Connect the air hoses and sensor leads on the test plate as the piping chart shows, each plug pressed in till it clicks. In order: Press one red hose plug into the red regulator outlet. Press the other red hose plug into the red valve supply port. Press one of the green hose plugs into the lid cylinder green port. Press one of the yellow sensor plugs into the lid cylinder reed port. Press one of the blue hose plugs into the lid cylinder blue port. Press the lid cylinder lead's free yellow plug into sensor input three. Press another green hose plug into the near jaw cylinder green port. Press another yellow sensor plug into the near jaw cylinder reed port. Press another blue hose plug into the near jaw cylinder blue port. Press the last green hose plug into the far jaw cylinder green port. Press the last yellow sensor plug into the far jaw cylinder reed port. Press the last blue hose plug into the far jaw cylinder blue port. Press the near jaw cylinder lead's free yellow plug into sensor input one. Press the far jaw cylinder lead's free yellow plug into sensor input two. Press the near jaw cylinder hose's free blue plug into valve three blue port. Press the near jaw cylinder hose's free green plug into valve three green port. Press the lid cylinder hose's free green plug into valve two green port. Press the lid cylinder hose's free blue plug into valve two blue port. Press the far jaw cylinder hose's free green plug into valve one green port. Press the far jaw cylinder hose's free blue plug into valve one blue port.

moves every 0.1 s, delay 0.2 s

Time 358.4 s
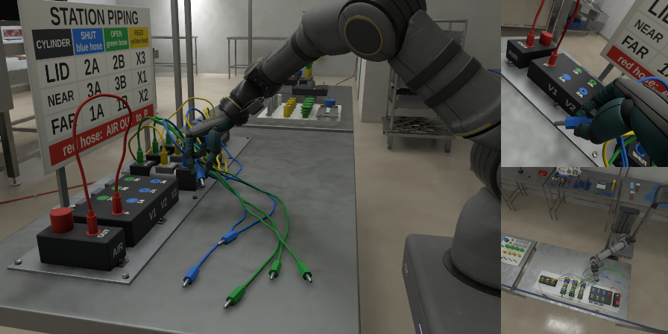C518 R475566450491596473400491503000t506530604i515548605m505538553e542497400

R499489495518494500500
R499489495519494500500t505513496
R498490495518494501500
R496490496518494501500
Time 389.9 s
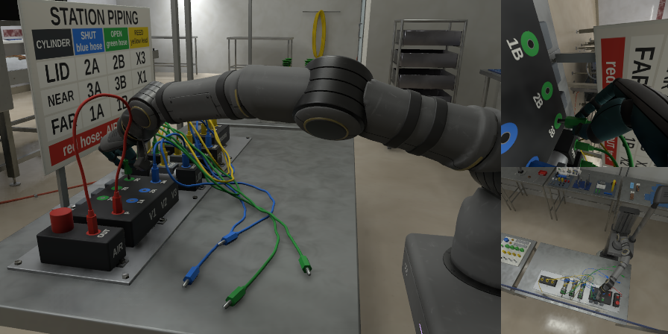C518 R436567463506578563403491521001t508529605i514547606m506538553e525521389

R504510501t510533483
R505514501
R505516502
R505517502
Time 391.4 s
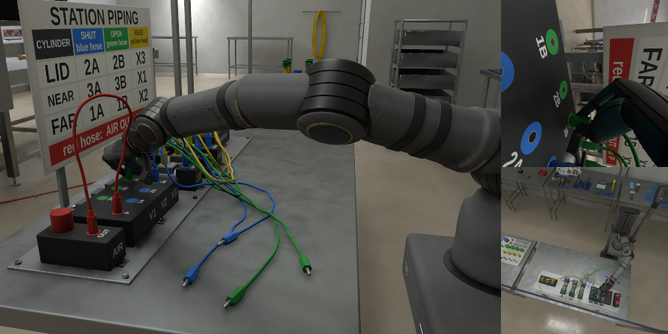C518 R437572462504576565403488520000t506532603i513550607m506538553e525522386

R500496500e500499501
hold
hold
hold
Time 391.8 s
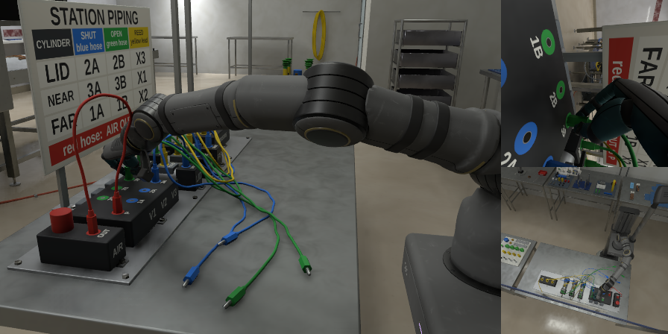C518 R437571462505576564403489521000t508531604i514550607m506538553e525523386

R500499500t506524490i505471487
R499499499t502509497i501490497
R499495497t500500499i500501500
R500489494t501499500i500502500
R504476488t501499500i500502500
R512464484t501499500i500502500
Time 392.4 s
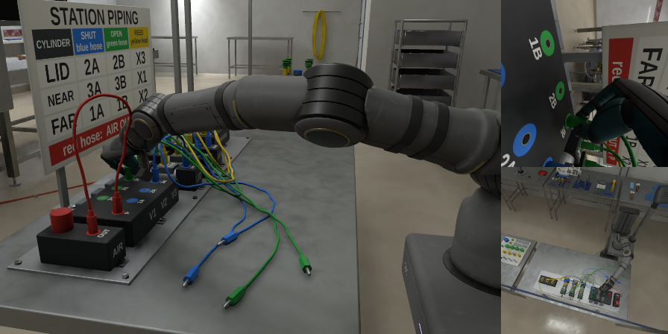C518 R437571462506576564403489521002t507529604i513550607m506538553e525523386

R525455484499501500500t501496500i499506499m500500501
R537452486497501501500t502493500i499507499m500500502
R543459487491502502500t503495501i499504499m500499506
R543469487485502504500t503498500i500501499m500499504
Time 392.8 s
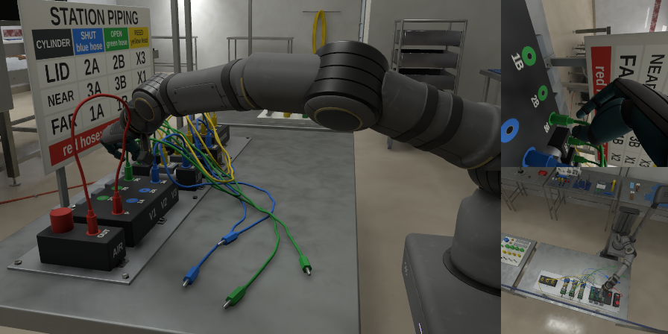C518 R440560457505576565403489521006t508527604i513553607m506538553e528515380

R538481487480502505500t503500500m500499506
R533489488477502506500t502500500
R530493489476503506500i500499500m500500504
R528494490476503507500
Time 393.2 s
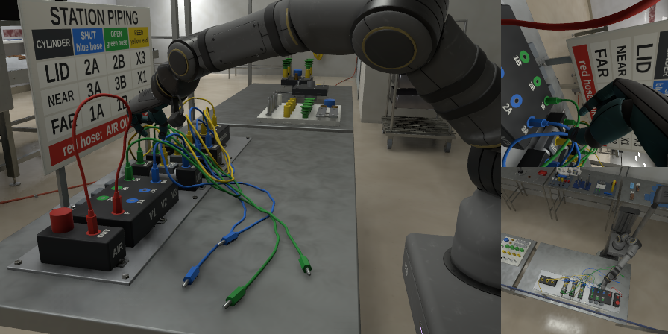C518 R453549453503583555404488524012t511523604i513557606m506537558e541496377

R528494490477503507500
R528495491477503507500
R528495490477503506500
R528495490477502506500
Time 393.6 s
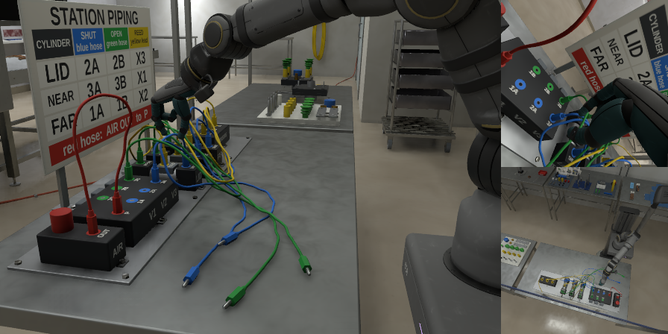C518 R465546447496596527406488531012t513522604i513556605m506536562e553486384

R529495490477502507500
R530496490477502507500
R531496489477503507500
R530497489477503506500
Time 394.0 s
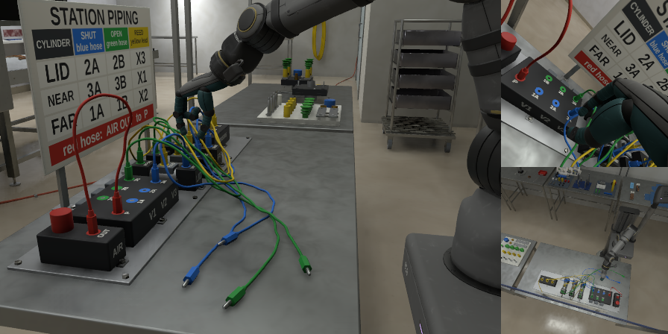C518 R474545443489599500408489537011t513522604i513556605m506536562e564480389

R531497489477503506500
R531498489477502506500
R532498488477502507500
R532498488477502507500
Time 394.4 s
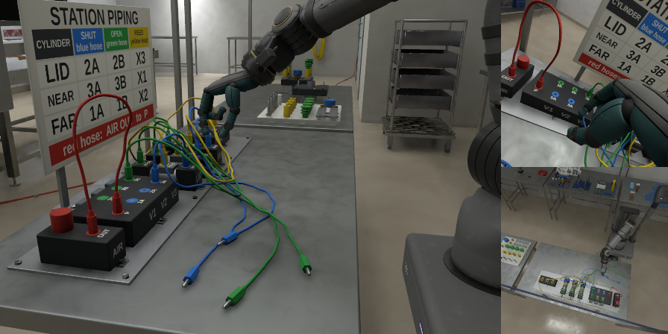C518 R484543438481595477410492542011t513522604i513556605m506536562e575477393

R533498487477502507500
R533498487477502506500
R533499487478502506500
R531499487479502506500e523501503
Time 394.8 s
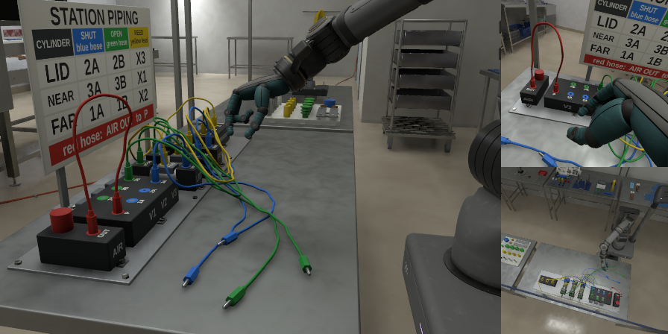C518 R495542433472583452411497546011t513522604i513556605m506536562e584476394

R526500489482502505500
R520500491486501504500
R511500495
R504500498496500501500
